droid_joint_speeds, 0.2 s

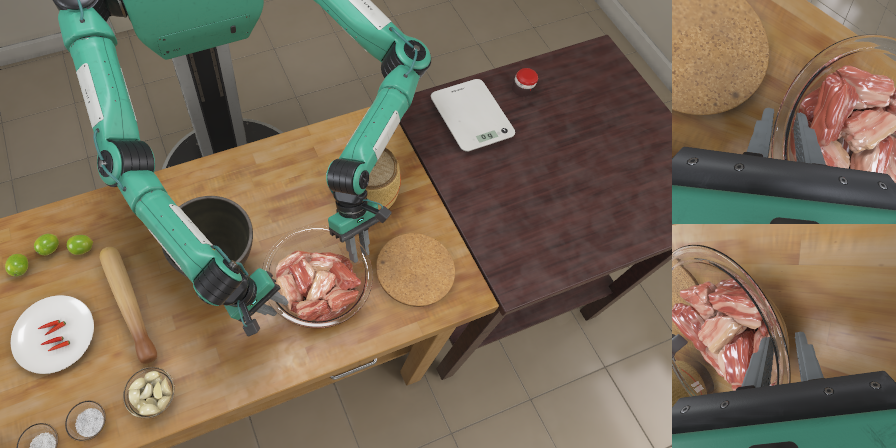R joints 70 4 -41 36 -115 81 6, 828 -56 92, 10 48 -87, 24 -86 -45, 26. L joints 71 29 -73 80 -129 74 67, 776 165 94, 48 -2 -88, 25 -95 16, 24. Torso joints 710. Camera 1275 -126 1334, -42 19 -89, 37 93 3

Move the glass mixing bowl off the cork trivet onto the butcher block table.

[-0.02, 0.05, 0.00, 0.16, 0.00, 0.05, 0.09, 0.67, 0.02, 0.03, 0.02, 0.07, 0.03, 0.04, 0.00, 0.66, 0.000]
